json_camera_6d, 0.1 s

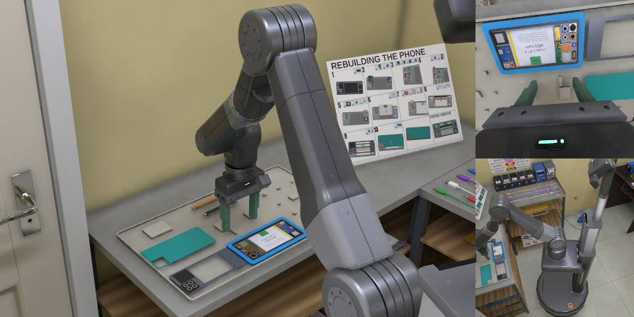R 5 141 1452, -1 88 48, -77 30 -56, 71. Base. Camera 866, 1 -88 -48
{"arm": {"position": [0.005, 0.141, 1.452], "rotation": [0.639, 0.371, -0.674, -0.769, 0.300, -0.564], "gripper": 0.071}, "base": [0.000, 0.000, 0.000]}

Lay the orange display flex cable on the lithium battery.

{"arm": {"position": [-0.021, 0.121, 1.488], "rotation": [0.639, 0.377, -0.670, -0.769, 0.302, -0.563], "gripper": 0.110}, "base": [0.000, 0.000, 0.000]}
